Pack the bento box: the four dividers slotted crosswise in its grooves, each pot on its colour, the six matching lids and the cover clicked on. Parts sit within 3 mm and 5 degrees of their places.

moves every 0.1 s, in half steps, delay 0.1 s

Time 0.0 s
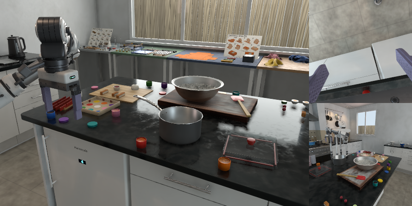C521 R437574421500600500413499549110e414542504

hold
R496502516
R489504539
R481506567500498500500
R475510589500496500460
R472512601500496500460
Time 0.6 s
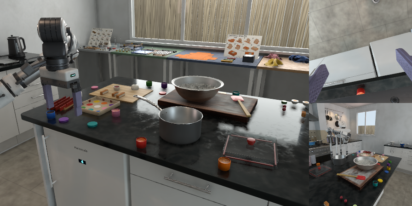C521 R434575431500600500413500549110e411544512

R469512604500496500460
R467514604
R466516602501496502500e418520580
R466516602502496501460e403508574
R465516603502496499460e391504567
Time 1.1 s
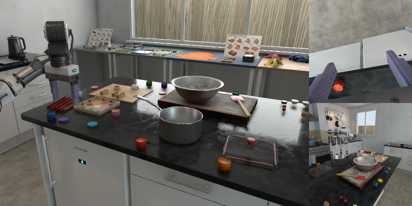C521 R426579459500600500411500545074e394552535

R464518601500496500460e384506558
R464520601501496502465e377502548
R463520599502496501500e382508538
R463520599502494499500e379510529
R461520600e373504516
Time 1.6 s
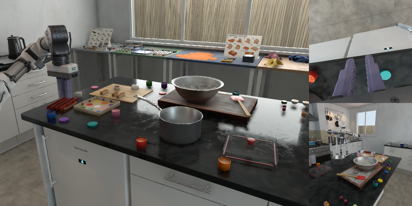C521 R416584486500600500409500542018e362554550

R459522598501496502500e375502507
R458524596501494502500e380502497
R461524598e391510492
R459524598502496499500e397510484
R458526596502494499500e406512481
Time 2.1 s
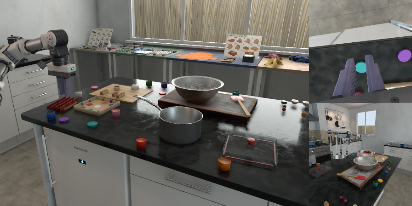C521 R405591513500600500408500538018e329556551

R456526595e412502473
R456528595500496500500e423512475
R455528593500494500500e430506471
R455530593501494502500e441502472
R453530594502496501500e449514478
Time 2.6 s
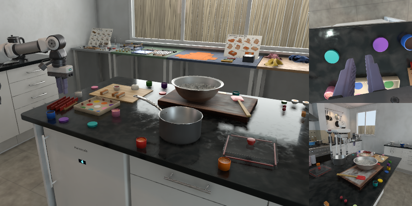C521 R393598539500600499406500534018e306559545

R453530592502496499500
R453532592502496499500e464526486
R453534592500496500500e468498478
R452534590500496500500e473496481
R450532589502496501500
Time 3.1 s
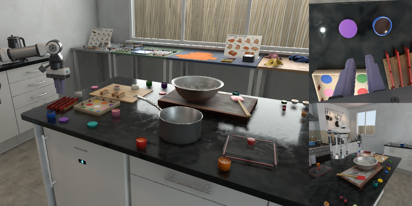C521 R380607564500600499405500530018e295562540

R450534589502496499500
R450536589500496500500
R449538587500496500500
R450538584502496499500
R458532574
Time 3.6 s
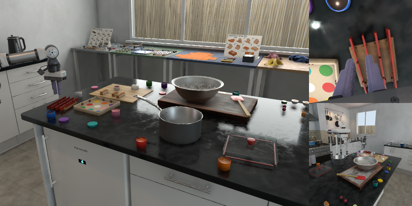C521 R366617588500600499404501527018e291568539

R468526558501498502500
R480516536
hold
R499500502502500499500
hold
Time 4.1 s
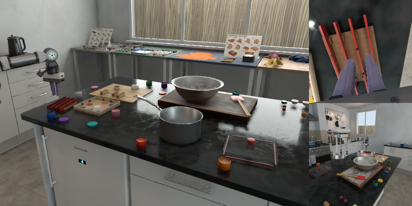C521 R360622599500600499403500526018e292572540

R502500499
R507512508
R513530521
R515546527
R513554523500502500500
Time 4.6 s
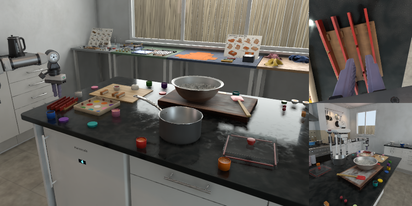C521 R362626601500600500403500526018e293573541

R509550514
R504544505
R501530502
hold
hold
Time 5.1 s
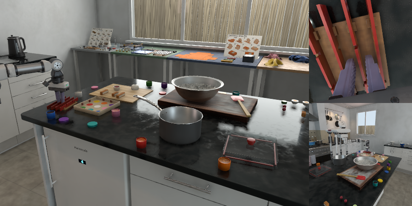C521 R363637604500600500404500526018e296579544

R500498500500500500482
hold
R500500500
hold
hold
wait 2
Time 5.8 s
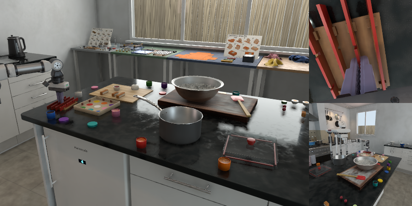C521 R363637604500600500404500526003e296579544

hold
R500480500
R500458500500498500500
R504442499500486500500
R510440497500474500500
R529454491500468500500
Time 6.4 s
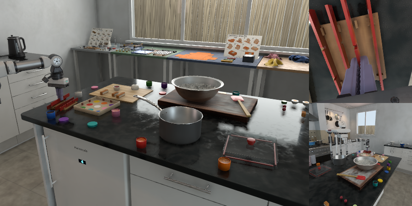C521 R363629604500600500402500522003e296576543

R548470485500466500500
R558484484500464500500
R556492485500462500500
R554496484499462498500
R554498484499464498500
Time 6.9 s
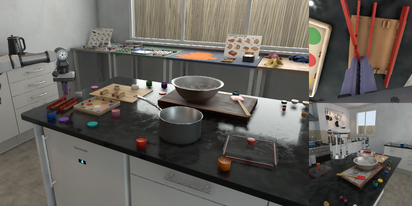C521 R375621601500600500401500489003e303570546

R552498486500464500500
R552500486498462501500
R552500486499462498500
R552502484500462500500
R552504484500462500500
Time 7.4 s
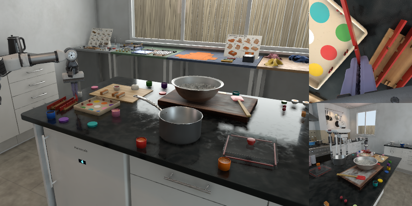C521 R390621597500600500410500456003e312568550

R554506486500462500500
R554508486499464498500
R555508483499464498500
R557512482500462500500
R560514484500464500500
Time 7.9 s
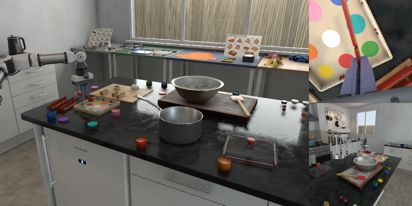C521 R404623592500600500431500428003e322568553

R546520488500470500500
R529522491500478500500
R513516496
hold
hold
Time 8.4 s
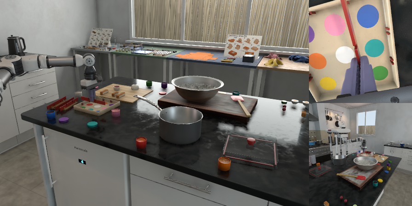C521 R414627589500600500450500413003e330569555

R500498500500498500500
hold
hold
R499516502501500502500
R497530503503500503500
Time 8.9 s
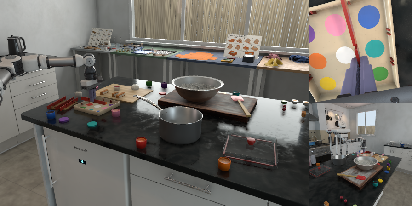C521 R415627589500600500451500413003e331569555

R501526502
R502512499
R502506499499500498500
R500506500497500497500
hold
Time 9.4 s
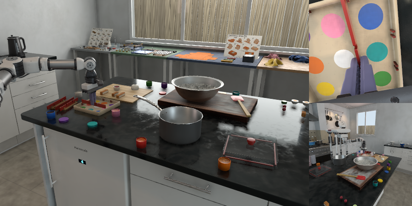C521 R415632590499600501451500413003e331571555

R500504500
hold
hold
hold
R500506500
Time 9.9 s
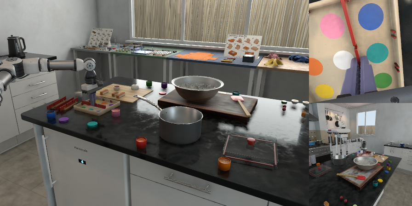C521 R414633590500600500451500413003e331572556

R500510500
R500512500
R500510500
R500510500
R500508500500500500515
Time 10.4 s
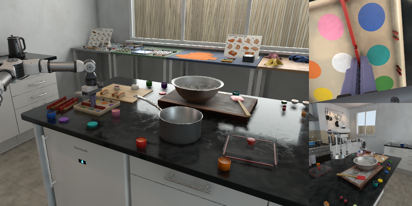C521 R414636590500600500451500413003e331573556

hold
hold
hold
hold
hold
R500476500500504500500
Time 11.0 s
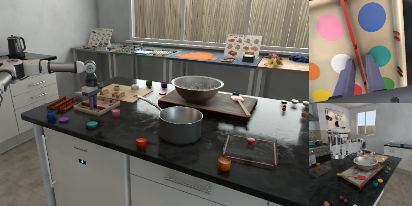C521 R414637590500600500451500413018e331573556

R498454501500510500500
R488448502500522500500
R478458503500532500500
R466468504500536500500
R461478503500538500500
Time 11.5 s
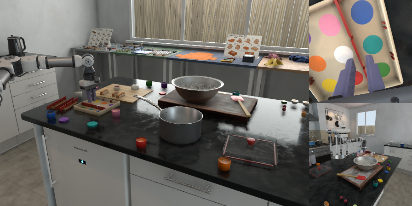C521 R412627590500600500438500421018e329569555

R459484504500540500500
R460488506500540500500
R460490506500538500500
R459492504500538500500
R461492503500538500500
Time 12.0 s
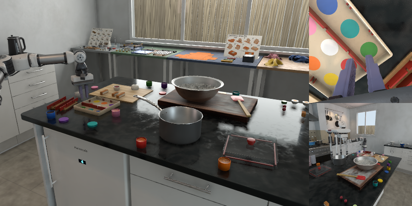C521 R401623591500600500414500449018e319568552

R461492503501538502500
R462492505501538502500
R460492506500538500500
R457494505500538500500
R457496505500538500500
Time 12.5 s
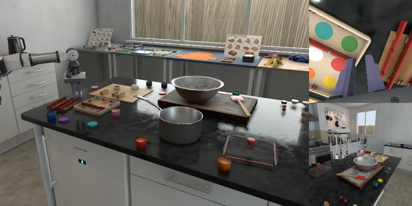C521 R391620593500600500402500482018e311568550

R457496505500538500500
R454498506500538500500
R451500504500536500500
R455500503500532500500
R471500502501520502500
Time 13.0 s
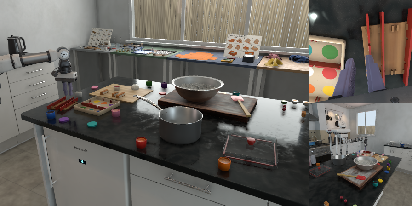C521 R378620594500600500402500518018e302570546

hold
hold
hold
R504522513
R508546527
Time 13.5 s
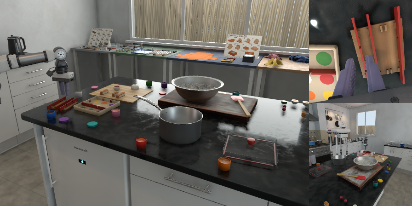C521 R375620594500600500404500526018e300570545

R509562531
R508562525
R504554513
R501540504
R500522500
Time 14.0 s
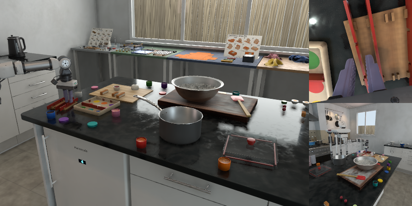C521 R377634600499600500404500526018e303577548

R500508500
hold
R500500500500500500482
hold
hold
hold
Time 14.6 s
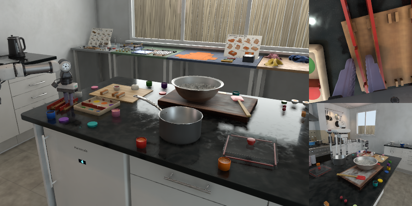C521 R377637600499600500404500526018e303579548

hold
hold
hold
hold
R500480500
R500458500500498500500
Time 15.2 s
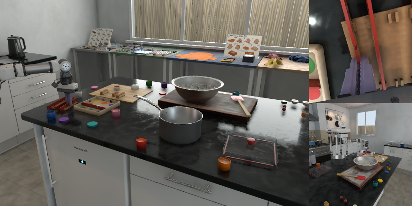C521 R377637600499600500404500526003e303579548

R502444499500486500500
R506444500500474500500
R523454501499468498500
R540472502499464498500
R549484502500464500500
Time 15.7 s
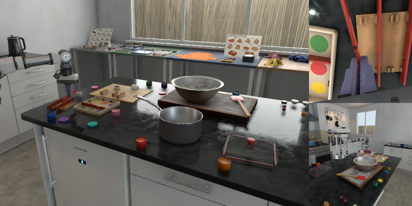C521 R380624600500600500400500507003e305572548

R549492504501464502500
R549496504500462500500
R547498502499462498500
R545500503500464500500
R545500503500464500500
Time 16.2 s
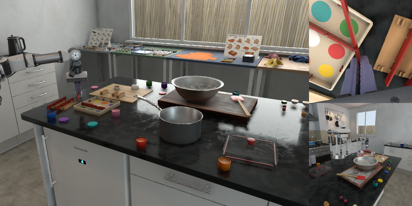C521 R393622601500600500404500472003e316570552

R547502502500464500500
R547502502500462500500
R547504502500462500500
R547506502500464500500
R549506502500464500500
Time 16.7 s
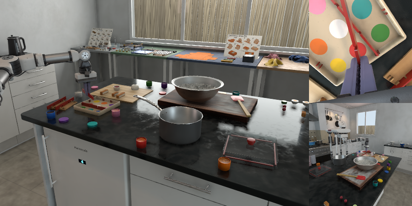C521 R406622602499600500420499441003e328569555

R551508503502464499500
R553510503502464499500
R551514503500464500500
R540518502499470498500
R528522502499476498500
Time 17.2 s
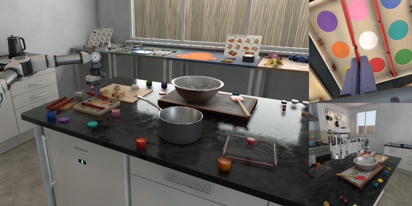C521 R419625603499600500444500417003e341570556

R513514500500486500500
hold
R500500500
hold
R500504500
R501516502501500502500
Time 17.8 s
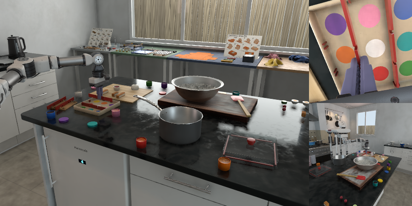C521 R422628603500600500451500413003e344571557

R499526502504500505500
R502522499
R504512499
R502506499498500499500
R498504501496500495500
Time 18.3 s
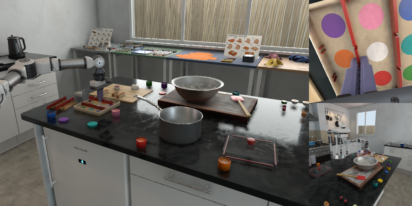C521 R422632603497600502451500413003e345573557

R498506501
hold
R500506500
hold
hold
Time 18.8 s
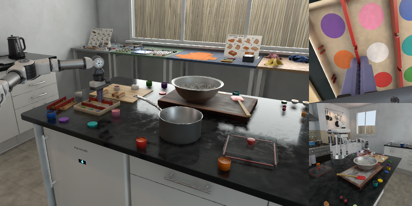C521 R422633603499600501451500413003e344574557

R500504500
hold
hold
R499504498498498499500
hold
R499504498499498498500
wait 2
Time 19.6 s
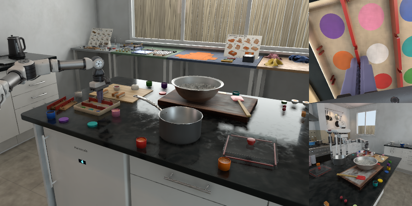C521 R422634603500600500451500413003e344574557

hold
R501504502500500500500
R501508502
R501512502500502500500
R500512500
R500510500
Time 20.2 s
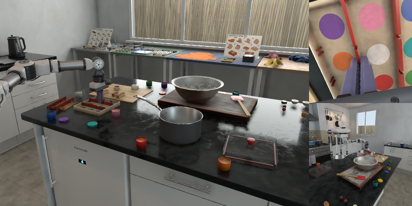C521 R422635603500600500451500413003e344575557

R500508500500500500515
hold
hold
hold
hold
